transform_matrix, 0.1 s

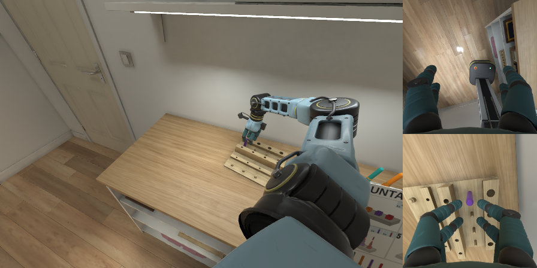R 341 -661 79, 0 0 -100, 6 -100 0, 25, tips 18 -21 131, 19 21 131, -19 20 131, -19 -21 131. L 509 213 340, 0 0 -100, 0 -100 0, 112, tips 19 66 131, 19 -66 131, -19 -66 131, -19 66 131. Base. Head -46 41. Camera 112 -62 634, 52 -54 -66, -72 -70 0
right matrix: 0.998 0.061 0.004 0.341 0.061 -0.998 0.000 -0.661 0.004 0.000 -1.000 0.079; gripper: 0.025; thumb: 0.018 -0.021 0.131; index: 0.019 0.021 0.131; middle: -0.019 0.020 0.131; ring: -0.019 -0.021 0.131
left matrix: 1.000 0.000 -0.002 0.509 0.000 -1.000 0.001 0.213 -0.002 -0.001 -1.000 0.340; gripper: 0.112; thumb: 0.019 0.066 0.131; index: 0.019 -0.066 0.131; middle: -0.019 -0.066 0.131; ring: -0.019 0.066 0.131
base: 0.000 0.000 0.000
head: -0.799 0.721

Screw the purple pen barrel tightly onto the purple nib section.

right matrix: 0.998 0.060 0.003 0.339 0.060 -0.998 0.000 -0.661 0.003 0.000 -1.000 0.065; middle: -0.019 0.021 0.131
left matrix: 1.000 0.000 -0.003 0.509 0.000 -1.000 0.001 0.213 -0.003 -0.001 -1.000 0.340
head: -0.797 0.721
